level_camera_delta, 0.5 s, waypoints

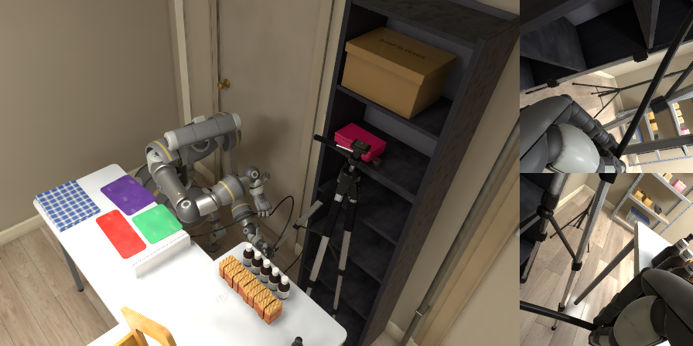R 89 1417 1324, 7 100 6, 50 2 -86, 2, tips 12 30 106, 16 45 106, 3 43 105, -10 38 103, -23 40 92. L 121 1719 1326, 2 -26 -97, -93 -37 8, 3, tips 13 -27 106, 18 -43 106, 3 -43 107, -10 -38 102, -23 -40 92. Camera 2293, 3 66 75, 100 -4 0

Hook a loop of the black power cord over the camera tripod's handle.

R491481449499513498498t503525491i501485495m500494497r500500500l500500500 L504387555521501481497t502474490i499512495m501510495r500500500l500500500
